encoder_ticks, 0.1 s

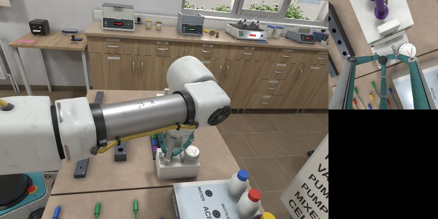R joints 88 84 -84 76 -79 84 -109, 506 -551 83, 11 19 -98, 18 -97 -17, 23, tips 0 -18 199, 15 8 198, -15 10 199. Torso joints 286. Base. Camera 213 -850 526, 54 64 -55, 80 -59 10
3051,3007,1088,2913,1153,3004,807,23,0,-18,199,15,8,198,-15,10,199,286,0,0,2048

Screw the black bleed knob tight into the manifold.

3095,3004,1038,2909,1159,3004,1215,8,0,-6,195,3,2,194,-2,-1,194,286,0,0,2048
